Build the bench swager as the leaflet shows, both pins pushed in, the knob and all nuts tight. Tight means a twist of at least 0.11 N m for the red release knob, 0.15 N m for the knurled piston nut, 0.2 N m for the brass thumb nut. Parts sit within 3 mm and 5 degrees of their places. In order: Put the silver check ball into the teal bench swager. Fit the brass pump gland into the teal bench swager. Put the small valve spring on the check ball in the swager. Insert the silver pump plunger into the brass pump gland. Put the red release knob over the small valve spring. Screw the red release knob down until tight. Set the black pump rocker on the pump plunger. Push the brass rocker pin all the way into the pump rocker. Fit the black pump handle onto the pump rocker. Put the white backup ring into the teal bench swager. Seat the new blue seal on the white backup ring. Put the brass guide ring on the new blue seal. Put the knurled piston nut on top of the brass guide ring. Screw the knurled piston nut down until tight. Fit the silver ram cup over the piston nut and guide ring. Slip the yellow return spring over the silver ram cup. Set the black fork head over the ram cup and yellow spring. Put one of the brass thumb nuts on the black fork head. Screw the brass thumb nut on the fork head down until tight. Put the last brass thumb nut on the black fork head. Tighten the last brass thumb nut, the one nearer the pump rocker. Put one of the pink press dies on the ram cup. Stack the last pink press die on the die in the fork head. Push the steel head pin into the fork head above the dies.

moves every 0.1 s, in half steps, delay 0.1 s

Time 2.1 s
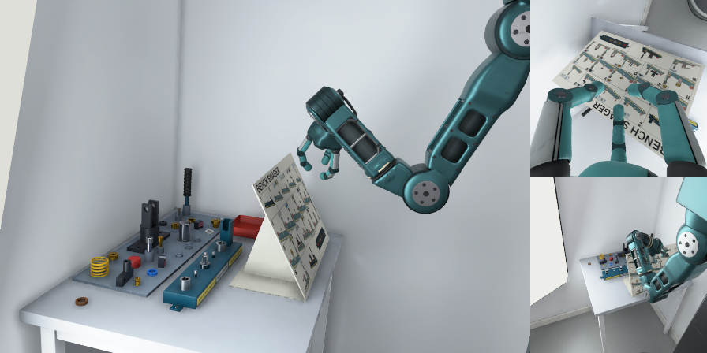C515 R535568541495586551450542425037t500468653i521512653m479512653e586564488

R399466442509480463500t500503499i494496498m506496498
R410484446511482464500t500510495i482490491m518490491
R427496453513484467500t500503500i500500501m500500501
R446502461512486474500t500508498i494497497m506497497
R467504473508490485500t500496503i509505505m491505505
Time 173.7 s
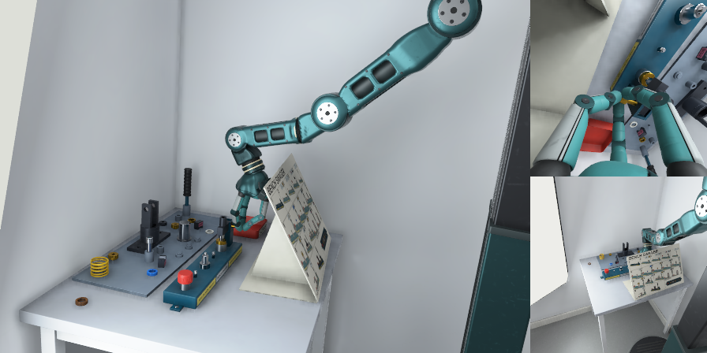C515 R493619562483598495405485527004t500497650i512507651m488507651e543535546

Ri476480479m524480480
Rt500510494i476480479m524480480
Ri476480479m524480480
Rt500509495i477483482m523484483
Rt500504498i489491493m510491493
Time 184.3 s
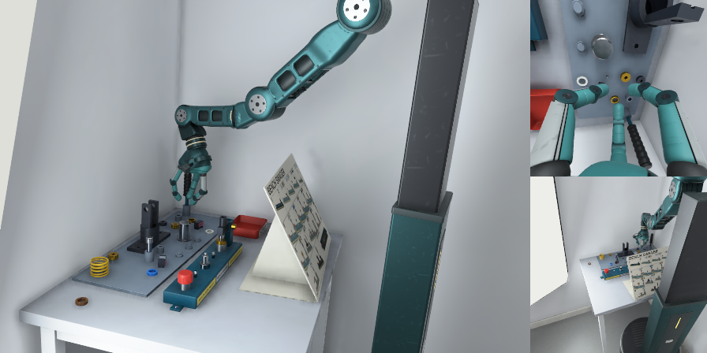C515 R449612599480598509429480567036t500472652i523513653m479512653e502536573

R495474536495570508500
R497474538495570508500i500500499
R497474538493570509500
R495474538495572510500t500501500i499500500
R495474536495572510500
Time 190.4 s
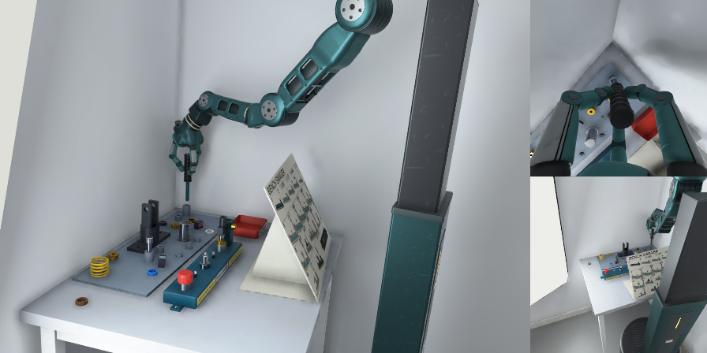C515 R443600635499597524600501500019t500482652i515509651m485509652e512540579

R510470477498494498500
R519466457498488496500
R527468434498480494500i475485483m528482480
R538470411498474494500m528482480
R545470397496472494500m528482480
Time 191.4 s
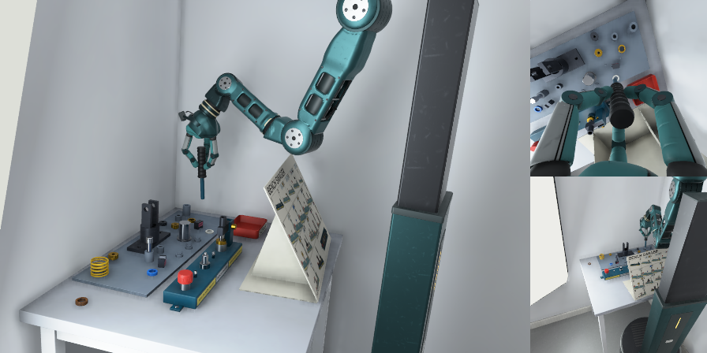C515 R460585596498598520592494538019t500482652i515509651m485509652e527554561

R550470386494466494500m527482480
R550472388494466496500m527482480
R549474394494468496500m527482480
R543480405496472496500m527482480
R534490419496476496500m527482480
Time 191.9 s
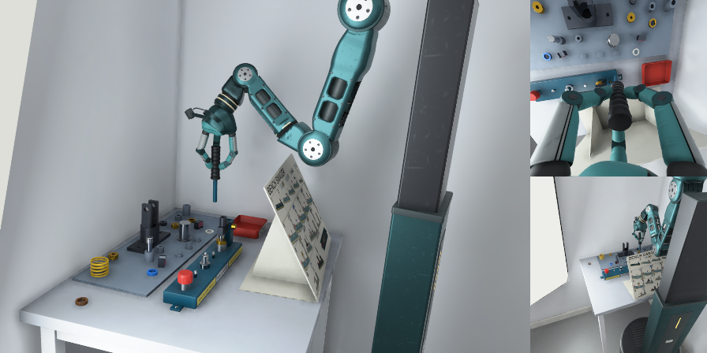C515 R472578568495599515577494564019t500481652i515509651m485509652e538558551

R524506444496482498500m527482480
R514520469496490498500m527481480
R505518488i476486484m527481480
R502508496498498500500m527481480
Rm527481480
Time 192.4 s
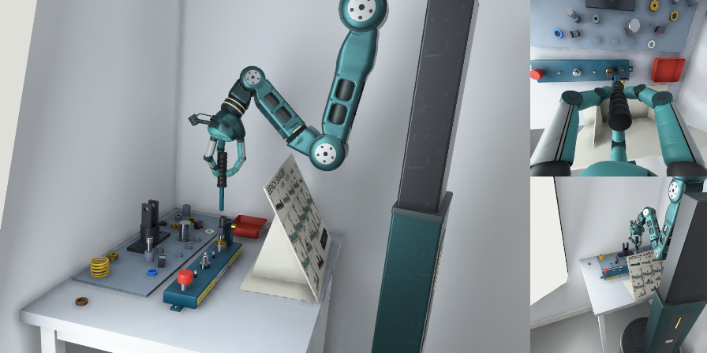C515 R477580557495599513570494572019t500481652i515509651m485509652e544560547

Rm527481480
Rm527481480
R502508500496500500500m527481480
R504516500494502500500m527481480
R504518500t499523487m527481480
R500512500498500500500t499523487m527481480
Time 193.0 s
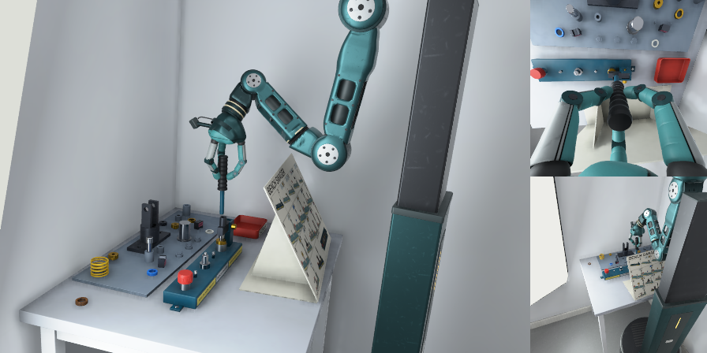C515 R478582557495599510570497572019t500481652i515509651m485509652e545560546

R496508500t499523487m527481480
R494504500t499523487m527481480
R492502501t499523487m526480480
R492502501t499523487m526480480
R492502503t499523487m526480480
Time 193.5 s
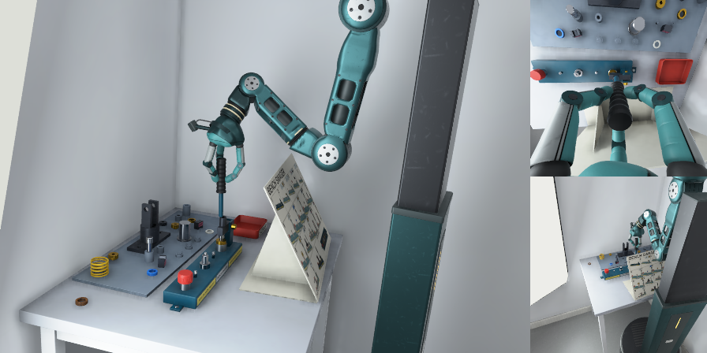C515 R476584557495599509569497572019t500481652i515509651m485509652e546560546

R494502502t499523487m526480481
R502504500500500504500t499523487m526480481
R510504497501500508500t499523487m526480481
R518506497501500512500t499523487m526480481
R520506499501500512500t499523487m526480481
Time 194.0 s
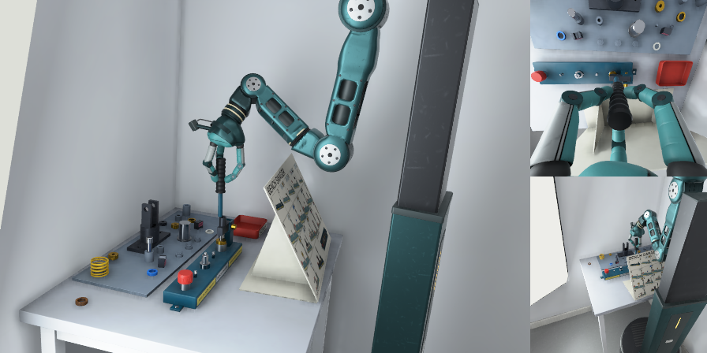C515 R477584557491599509569499572019t500481652i515509651m485509652e547560546

R514506499t499523487m526480481
Rt499523487m526480481
Rt499523487m526480481
Rt499523487i477486485m526480481
Rt499523487m526480481
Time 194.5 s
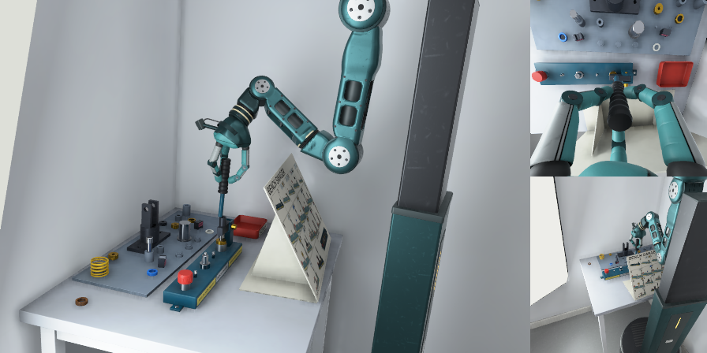C515 R479584557487599510569502572019t500482652i515509651m485509652e552560544

R500506502t499523487m526480481
Rt499523487m526480481
R498506500500500500500t499523487m526480481
R498506498t499523487m526480481
R500506496t499523487m526480481
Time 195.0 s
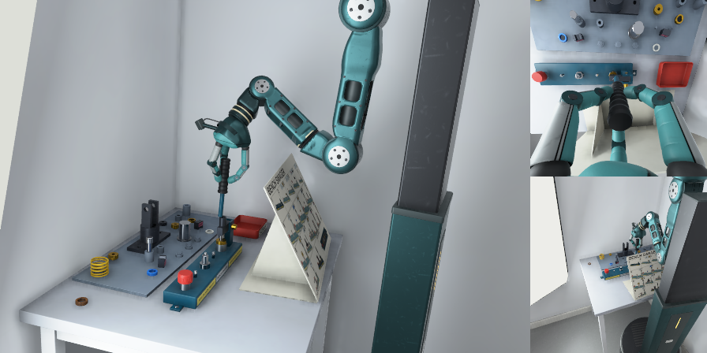C515 R478584557486599510569502572019t500482652i515509651m485509652e552560544

R502506496t499523487m526480481
R504506498t499523487m525480481
R506506502t499523487m525480481
R504506504t499523487m525480481
R500506504t499523486i477487485m526479480
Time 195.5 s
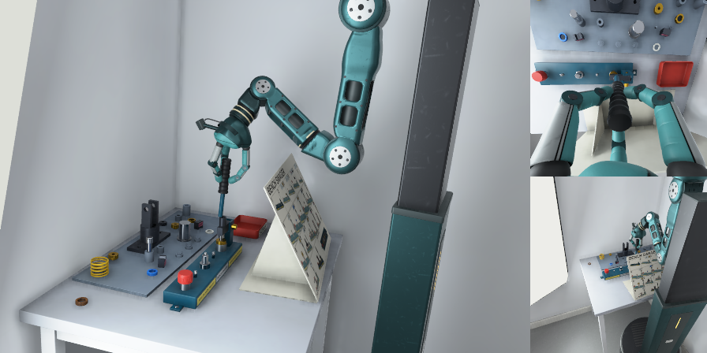C515 R479584557486599510569502572019t500482652i515509651m485509652e553560544

R498506504t499523486m526479480
R496506502t499523487m525479481
R498506500t499523487i478487486m525479481
R500506498t499523487m525479481
Rt499523487i478487486m525479481
Rt499523487i478487486m525479481
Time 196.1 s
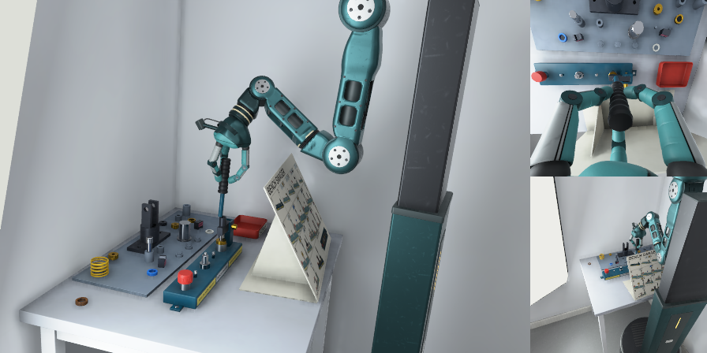C515 R479584557486599510569502572019t500482651i515509651m485509652e552560544

Rt499523487i478487486m525479481
Rt499523487i478487486m525479481
Rt499523487m525479481
R500500498t499523487m525479481
R500492498t499523487m525479481
R494482500500500494500t499523487m526479480
R490474501499500486500t499523487m526479480
R490480501499500486500t499523487m526479480
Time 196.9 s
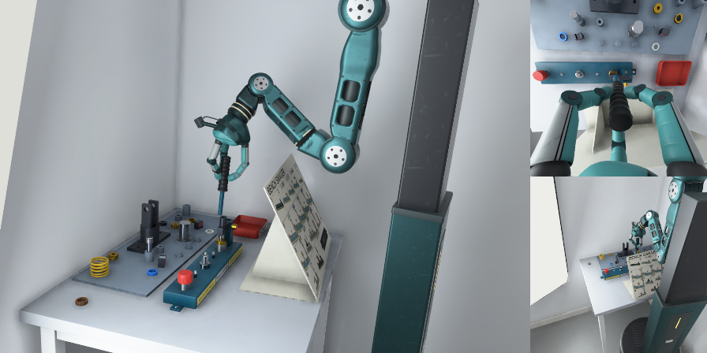C515 R478581557489599510570500572019t500482651i515509651m485509652e550560545

Rt499523487m526479480
Rt499523487m526479480
Rt499523487m526479480
Rt499523487i479487487m526479480
Rt499523487m526478480
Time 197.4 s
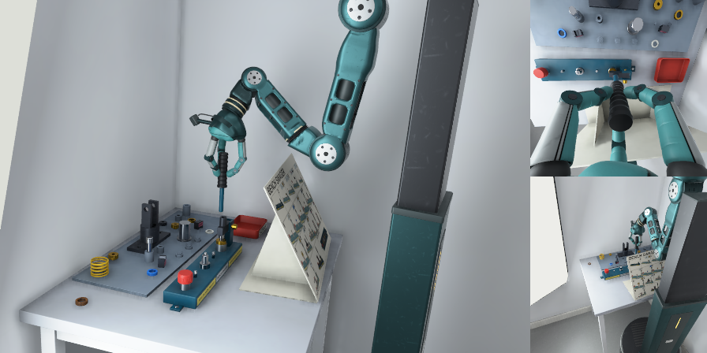C515 R477580557494599509569497572019t500482651i515509651m485509652e544560547

R500504502498500498500t499523487m526478480
R500512502496500496500t499523487m526478480
R502518502496500494500t499523487m526478480
R502516500t499523487m526478480
R500512500t499523487m526478480
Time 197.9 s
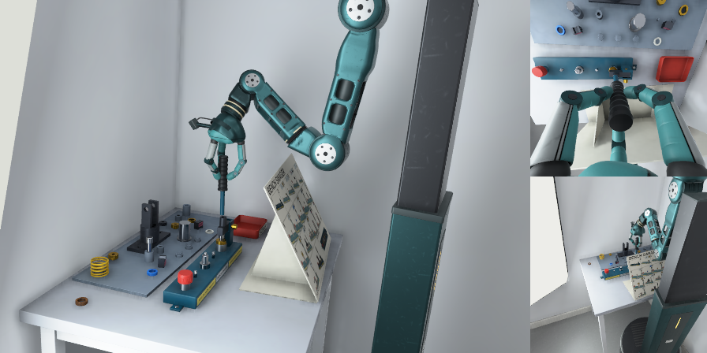C515 R478582557497600507569497572019t500482651i515509651m485509652e544560547

R496506500t499523487m526478480
R494502500t499523487m526478480
R492502501t499523487m525478480
R492502501t499523487m525478480
R492504501t499523487m525478481
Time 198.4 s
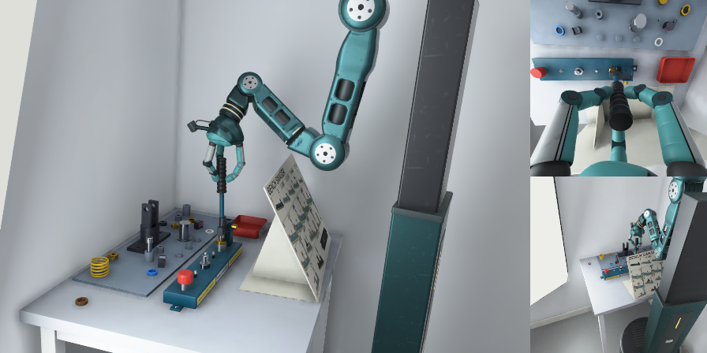C515 R477584557497600507569497572019t500482651i515509651m485509652e544560547

R496504500500500502500t499523487m525478481
R504504500500500506500t499523487i479487487m525478481
R512506499501500510500t499523487m525478481
R518508499503500512500t499523487m525478481
R518508497503500510500t499523487i479488488m525478481
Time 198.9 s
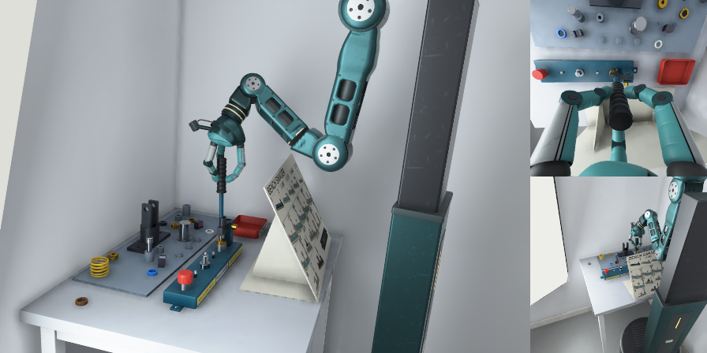C515 R477584557493599507569500572019t500482651i515509651m485509652e546560546

Rt499523487m525478481
Rt499523487m525478481
R500508502t499523487m525478481
Rt499523487m525478481
Rt499523487m525478481
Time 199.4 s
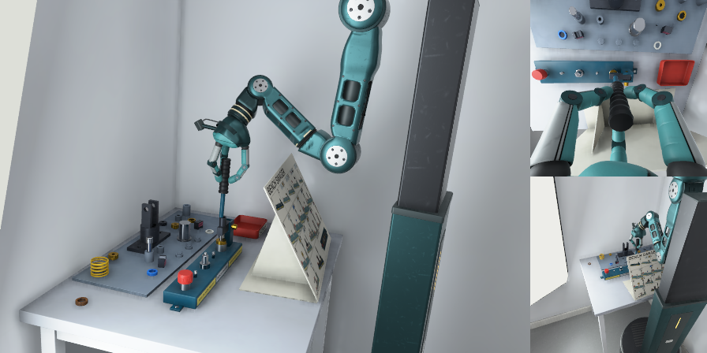C515 R479584557489599508569502572019t500482651i515509651m485509652e551560545

R500508502t499523487i480488488m525478481
Rt499523487m525478481
R498508500t499523487i480488488m525478481
R498508498t499523487i480488488m525478481
R500508496t499523487i480488488m524478481
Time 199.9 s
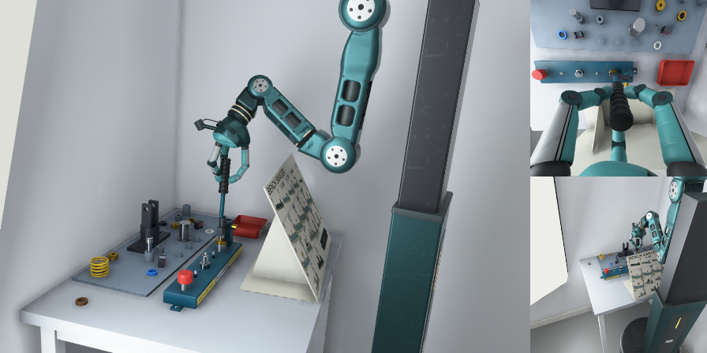C515 R479584557489599508569502572019t500482651i515509651m485509652e551560545

R504508498t499523487i480488488m524478481
Rt499523487i480488488m524478481
R504508502t499523487i480488488m524478481
R504508504t499523487i480488488m524478481
R502508504t499523487m524478481
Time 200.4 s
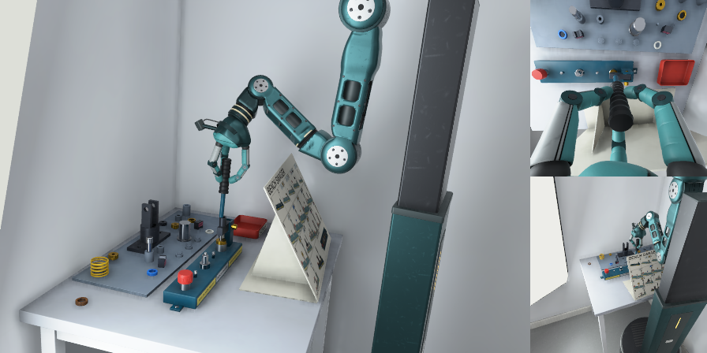C515 R479584557489599509569502572019t500482651i515509651m485509652e551560545

R498508504t499523487m524478481
R496508502t499523487m524478481
R498508500t499523487i480488488m524478481
R500508498t499523487m524478481
Rt499523487m524478481
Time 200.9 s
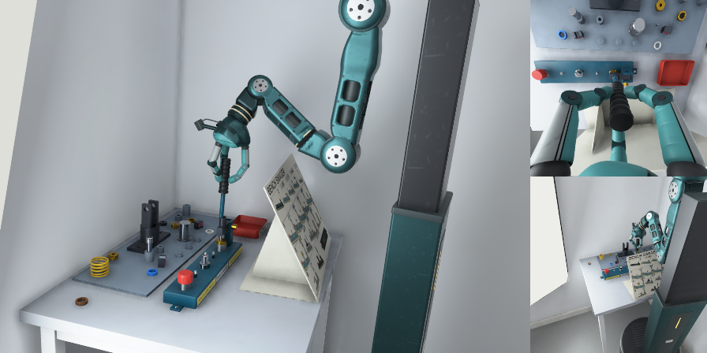C515 R479584557489599508569502572019t500482651i515509651m485509652e551560545

R502508500t499523487m524478481
Rt499523487m524478481
Rt499523487m524477481
R500504500t499523487m524477481
R500498500t499523487m524477481
R498488500500500496500t499523487i481488489m524477481
R492478503497500490500t499523487m525477480
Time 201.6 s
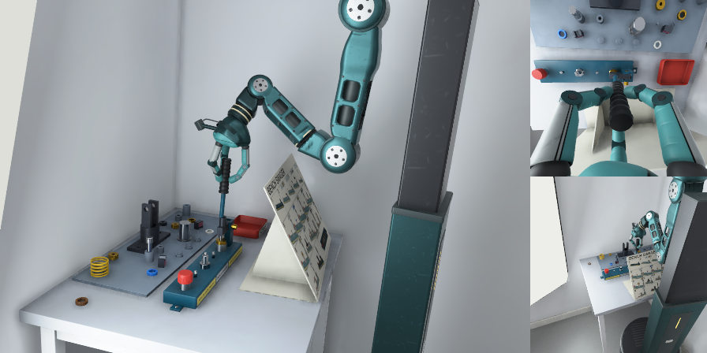C515 R479583557490599508569501572019t500482651i515509651m485509652e551560545

R488476503497500486500t499523487m525477479
Rt499523487m525477479
R498496500500500496500t499523486m525477479
Rt499523486m525477479
Rt499523487m525477480
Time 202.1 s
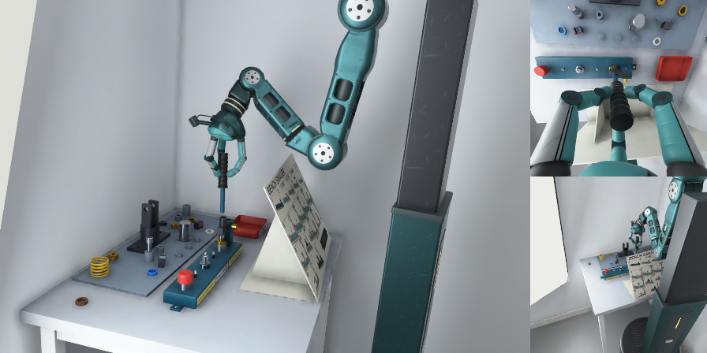C515 R478580557497600507569497572019t500482651i515509651m485509652e543559547

R500502500t499523487m525477480
R496512500502500500500t499523487m525477480
R494518500t499523487m525477479
R496516500502500500500t499523487m525477479
R498512500t499523487m525477480
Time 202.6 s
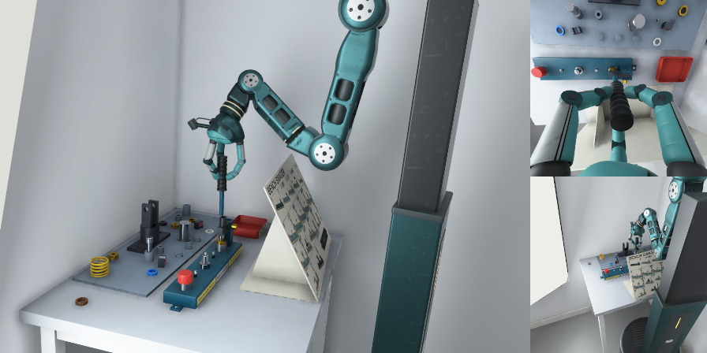C515 R477583557497600508569496572019t500482651i515509651m485509652e544559547

R498506500t499523487m525477480
R494502500t499523487m525477480
R492502503t499523487m525477480
R492502503t499523487m525477480
R492504501t499523487m524477480
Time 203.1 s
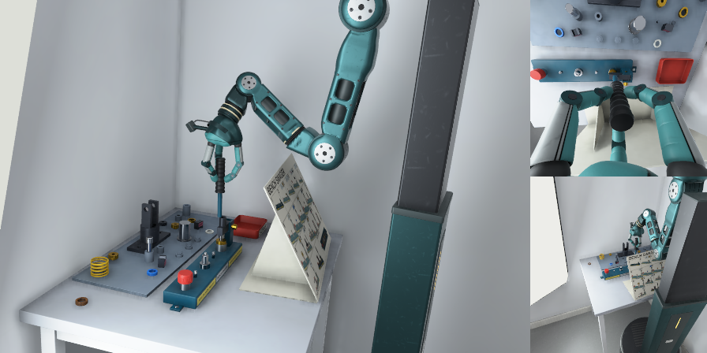C515 R476584558497600508569496572019t500482651i515509651m485509652e544559547

R496504500500500502500t499523487i481488489m524477481
R506504500500500506500t499523487m524477481
R514506499501500508500t499523487m524477481
R518508497503500510500t499523487m524477481
R516508497503500510500t499523487m524477481
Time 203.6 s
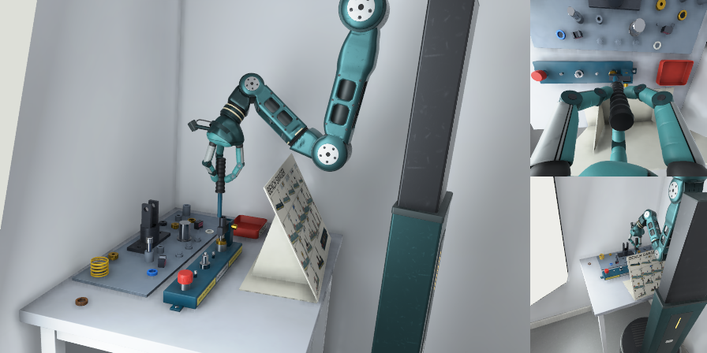C515 R476584557493599509570499572019t500482651i515509651m485509652e546560546

R512508499t499523487m524477481
Rt499523487i481489489m524477481
Rt499523487m524477481
Rt499523487m524477481
Rt499523487m524477481
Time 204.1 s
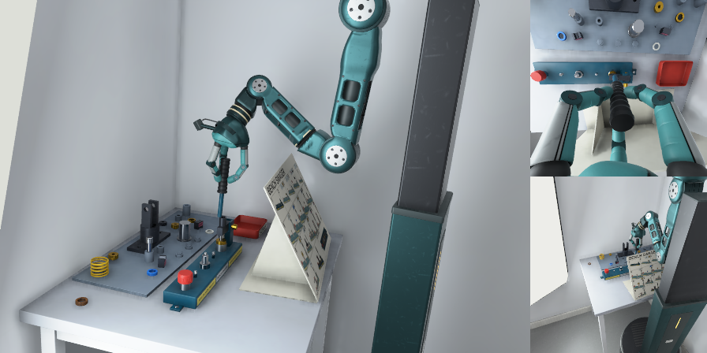C515 R478584557489599510570501572019t500482651i515509651m485509652e550560545

R500508502t499523487m523477481
R498508502t498523487m523477481
R498508500t498523487m523477481
R498508498t498523487m523477481
R500508496t498523487m523477481
R502508496t498523487m523477481
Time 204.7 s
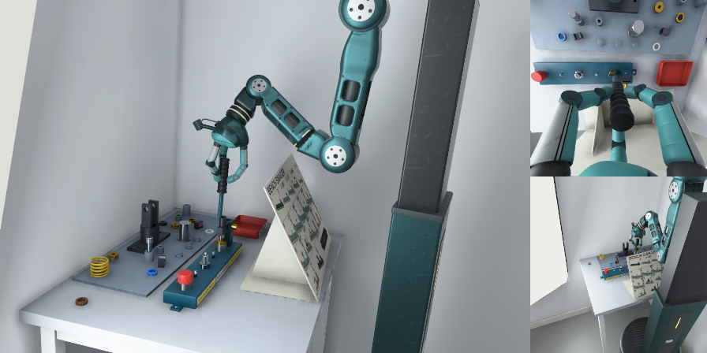C515 R478584557489599510570501572019t500482651i515509651m485509652e550560545

R506508500t498523487m523477481
Rt498523487i482489489m523476481
R502508504t498523487i482489489m523476481
R500508504t498523487i482489489m523476481
R498508504t498523487i482489489m523476481
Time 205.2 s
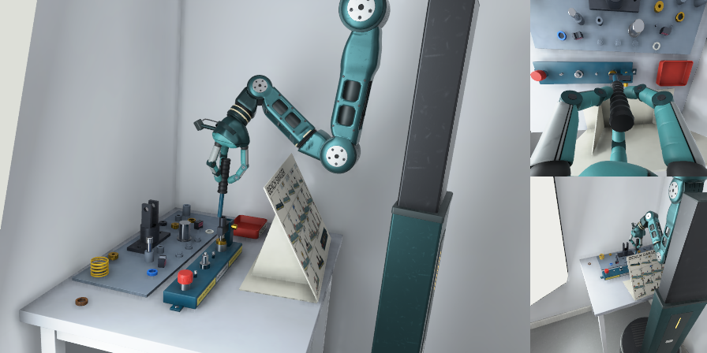C515 R478584557489599510570501572019t500482651i515509651m485509652e551560545

R498508502t498523487i482489489m523476481
R498508500t498523487i482489489m523476481
R500508498t498523487i482489489m523476481
Rt498523487i482489489m523476481
Rt498523487m523476481
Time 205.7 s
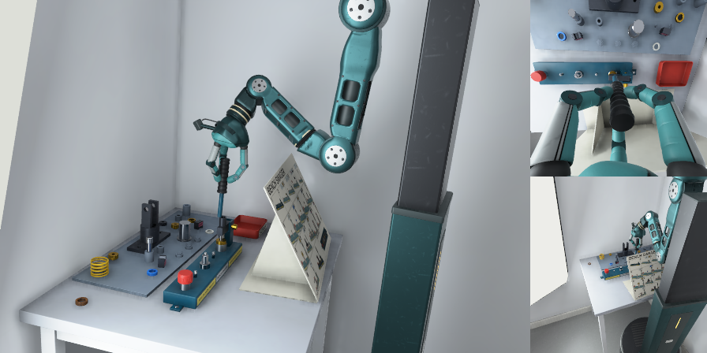C515 R478584557489599510570501572019t500482651i515509651m485509652e550560545

Rt498523487m523476481
Rt498523487m523476481
R500504500t498523487m523476481
R500498500t498523487m523476481
R498490500500500496500t498523487m523476481
R492478501497500490500t498523487m523476480
R490476501497500486500t498523487m524476480
R492484501499500490500t498523487i482489490m524476480
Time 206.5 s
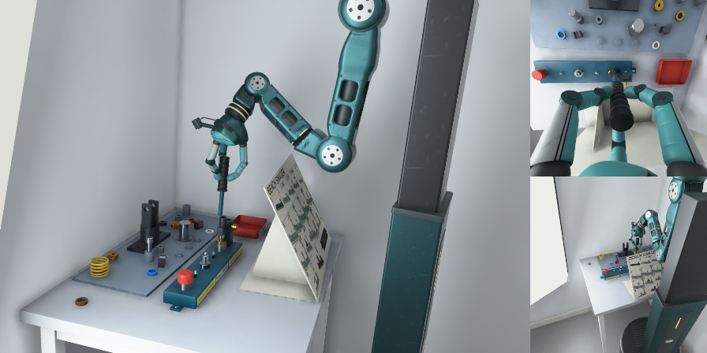C515 R478582557492599509570499572019t500482651i515509651m485509652e547560546

Rt498523487m523476480
Rt498523487m523476480
Rt498523487m524476480
R502504500t498523487m524476480
R502512500t498523487m524476480
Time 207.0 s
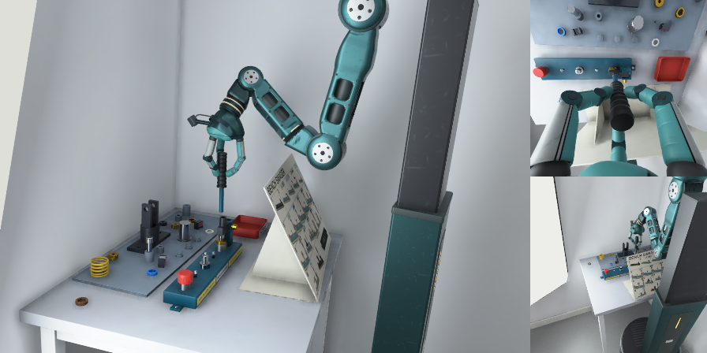C515 R477580557497600509569496572019t500482651i515509652m485509652e542559547

R502518500t498523487m524476480
R500518498t498523487m524476480
R500512498t498523487i482489489m524476480
R498506500t498523487m523476480
R494502500t498523487m523476480
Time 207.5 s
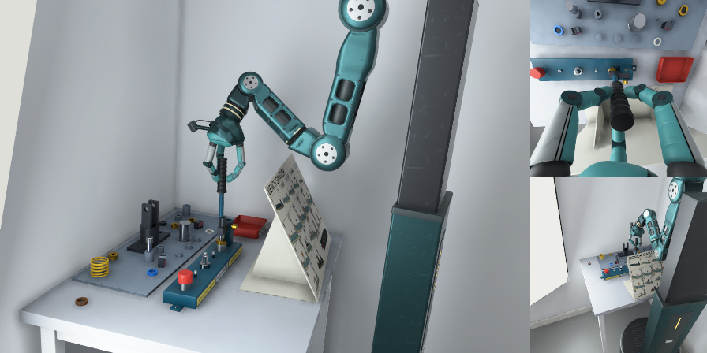C515 R477584557497600509569496572019t500482651i515509651m485509652e545560547

R492502501t498523487m523476480
R492504501t498523487m523476480
R492504501t498523487i482489490m523476481
R496504500t498523487i482489490m523476481
R504506500500500504500t498523487i482489490m523476481
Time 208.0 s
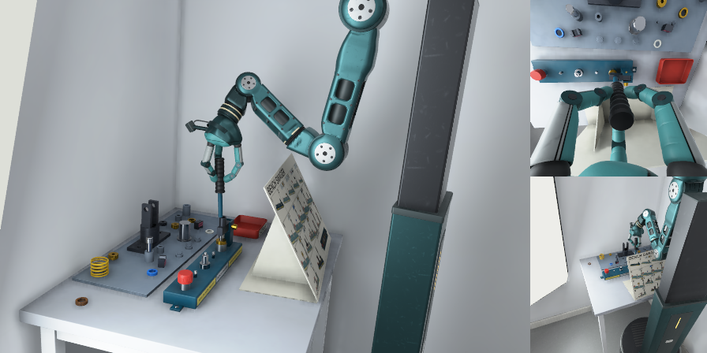C515 R475584557497600509569496572019t500482651i515509651m485509652e543559547

R512506499503500510500t498523487i482489490m523476481
R518508499503500512500t498523487i482489490m522476481
R518508499501500510500t498523487i483489490m522476481
R512508499500500506500t498523487m522476481
Rt498523487i483489490m522476481
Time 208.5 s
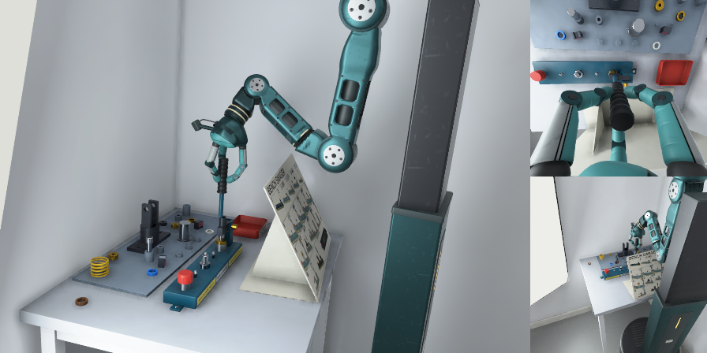C515 R478584557490599510570500572019t500482651i515509651m485509652e550560545

Rt498523487i483489490m522476481
R498508500t498523487m522476481
Rt498523487m522476481
R500508502t498523487m522476481
Rt498523487m522476481
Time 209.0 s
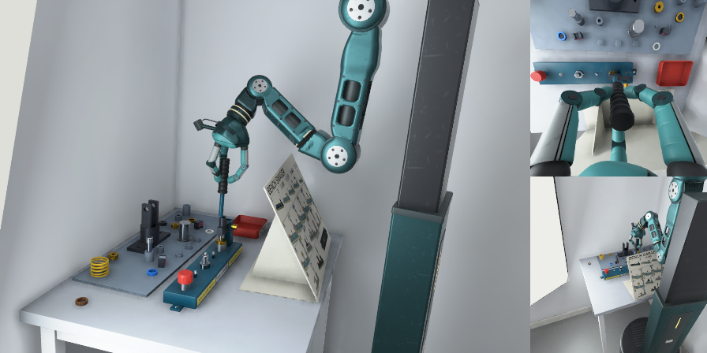C515 R478584557489599510570501572019t500482651i515509651m485509652e551560545

R498508500t498523487m522476481
Rt498523487m522476481
R500508498t498523487m522476481
R502508498t498523487m522476481
R504508498t498523487m522476481
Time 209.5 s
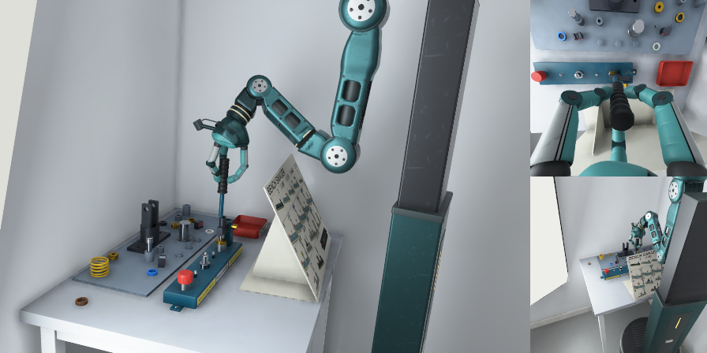C515 R478584557489599510570501572019t500482651i515509651m485509652e551560545

R504508502t498523487m522476481
R502508504t498523487m522476481
R500508504t498523487m522476481
R498508504t498523487m522476481
R498508502t498523487i483489489m522476481
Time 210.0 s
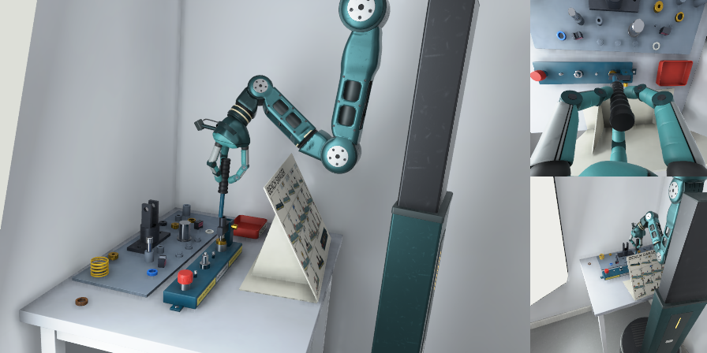C515 R479584557488599510570501572019t500482651i515509651m485509652e551560545

R498508500t498523487i483489489m522476481
R500508498t498523488i483489490m522476482
Rt498523487i483489490m522476482
Rt498523487i483489490m522476482
Rt498523487i483489490m522476482
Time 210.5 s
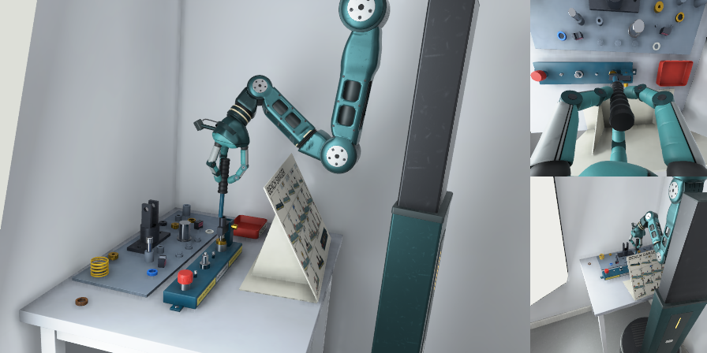C515 R478584557489599510570501572019t500482651i515509651m485509652e551560545

Rt498523487i483489490m522476482
R500506500t498523487i483489490m522476482
R500498500t498523487i483489490m522476482
R498490500500500496500t498523487i483489490m522476482
R492480503499500488500t498523487i483489490m522476481
R488476503497500486500t498523487i483489490m524475480
R492484501497500490500t498523487i483489490m524475480
Rt498523487i483489490m523475480
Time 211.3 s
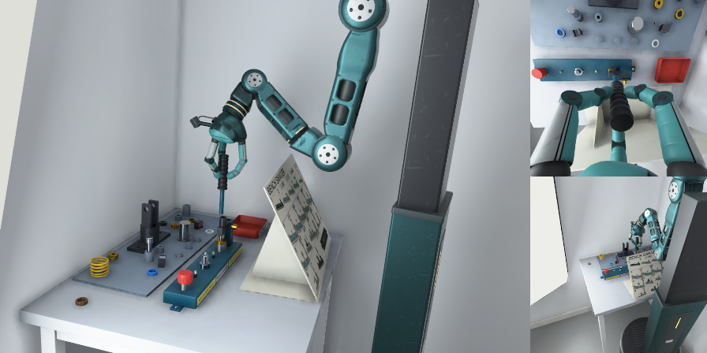C515 R477581557495599509570497572019t500482651i515509651m485509652e544560547

Rt498523487i483489490m523476481
Rt498523487i483489490m523475480
R502502502t498523487i483489490m523475480
R500512506t498523487i483489490m523475480
R501520508t498523487i483489490m523475480
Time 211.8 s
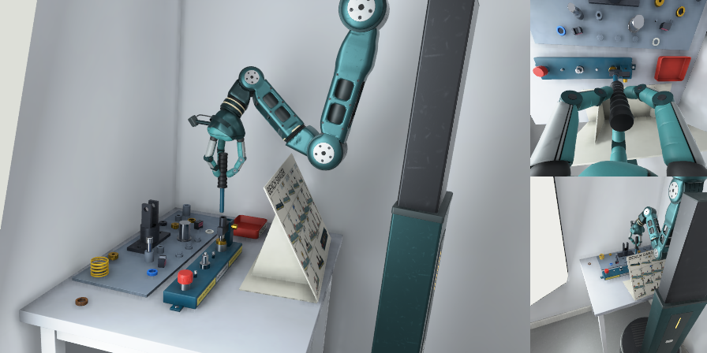C515 R477580557497600509569496572019t500482651i515509651m485509652e543559547

R500518506t498523487i483489490m523475480
R500512502t498523487i483489490m523475480
R496506500t498523487i483489490m523475480
R494502498t498523487i483489490m523476481
R492502501t498523487i483489490m523476481
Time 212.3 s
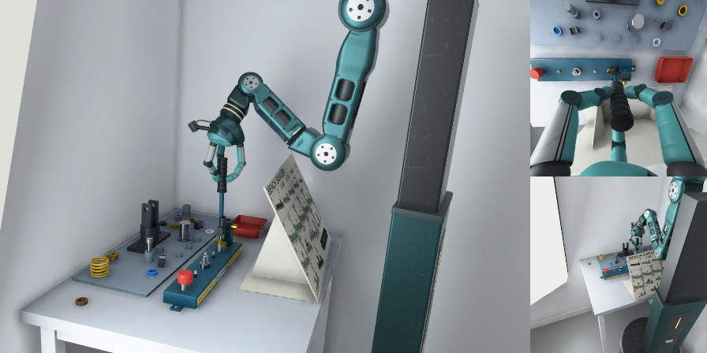C515 R477584558497600508569496572019t500482651i515509651m485509652e545560547

R492504501t498523487i483489490m523476481
R492504503t498523487i483489490m523476481
R496504500t498523487i483489490m522476481
R504506500500502504500t498523487i483489490m522476481
R512508499501502508500t498523487i483489490m522476481
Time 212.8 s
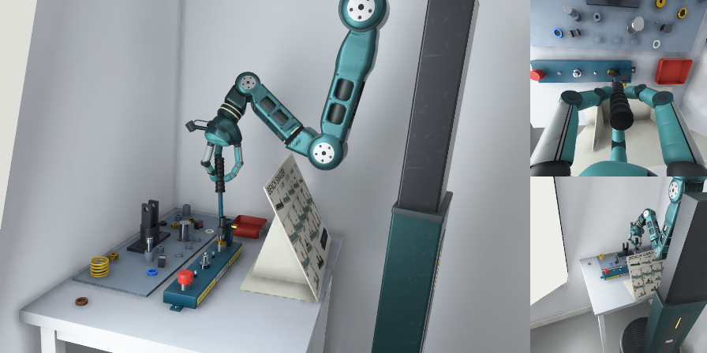C515 R476584558497600508569496572019t500482651i515509651m485509652e543559547

R518508499501500512500t498523487i483489490m522476482
R518508497501500510500t498523487i483489490m522476482
R512508497500500506500t498523487i483489490m522476482
Rt498523487i483489490m522476482
Rt498523487i483489490m522476482
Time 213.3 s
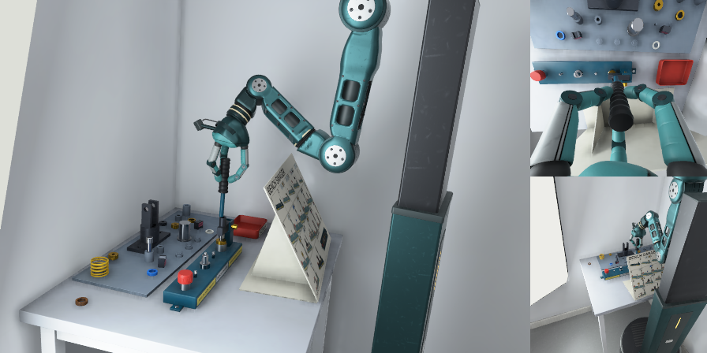C515 R479584558489599509570501571019t500482651i515509651m485509652e550560545

Rt498523487i483489490m522476482
R500508502t498523487i483489490m522476482
R500508504t498523487i483489490m522476482
Rt498523487i483489490m522476482
R498508500t498523487i483489490m522476482
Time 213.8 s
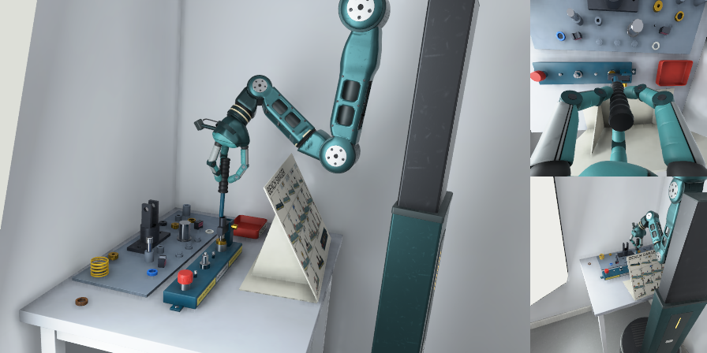C515 R479584558489599509570501571019t500482651i515509651m485509652e550560545

R498508496t498523487i483489490m522476482
R500508496t498523487i483489490m522476482
R504508498t498523487i483489490m522476482
Rt498523487i483489490m522476482
R504508502t498523487i483489490m522476482
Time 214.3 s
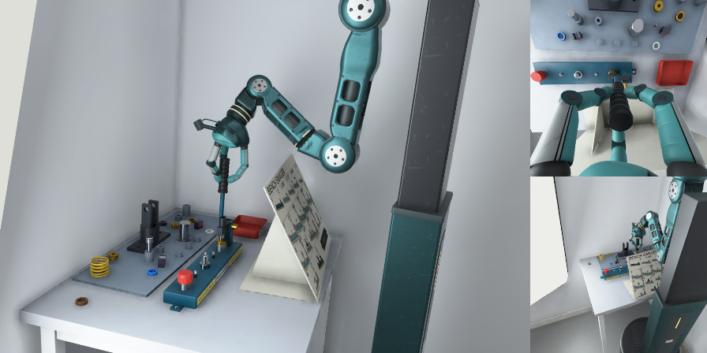C515 R478584558489599509570501571019t500482651i515509651m485509652e550560545

R502508504t498523487i483489490m522476482
R500508504t498523487i483489490m522476482
R498508504t498523487i483489490m522476482
R498508502t498523487i483489490m522476482
R500508500t498523487i483489490m522476482
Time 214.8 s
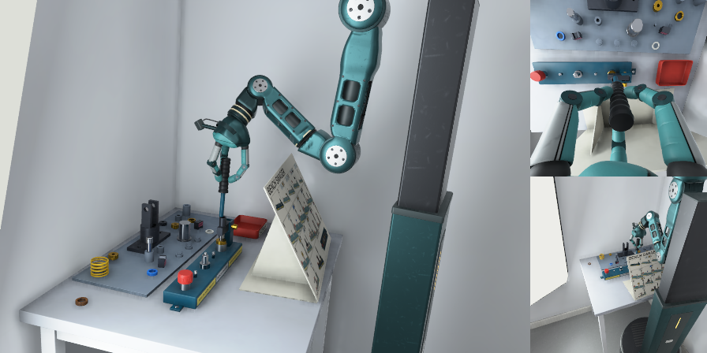C515 R479584558489599509570501571019t500482651i515509651m485509652e550560545

R500508498t498523487i483489490m522476482
Rt498523487i483489490m522476482
Rt498523487i483489490m522476482
Rt498523487i483489490m522476482
Rt498523487i483489490m522476482
R502506500t498523487i483489490m522476482
R502498500t498523487i483489490m522476482
R498490500500500496500t498523487i483489490m522476482
